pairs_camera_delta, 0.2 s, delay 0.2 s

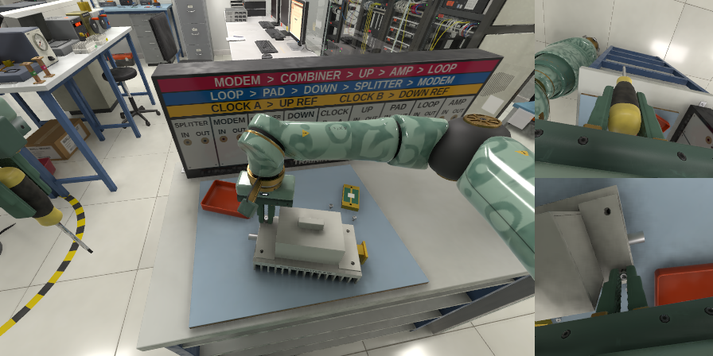R -3 91 501, 0 72 69, -99 -9 9, 9. L -327 28 297, 0 72 69, -16 -68 71, 29. Base. Head -7 44. Camera 492, 0 -72 -70

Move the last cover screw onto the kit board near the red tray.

R: position x=+1 y=-20 z=-13 rotation rx=-0.1 ry=+1.9 rz=+1.8 grip=-9 | L: position x=+0 y=+0 z=+1 grip=-29 | base forward=+0 left=+0 turn_left=+0.0
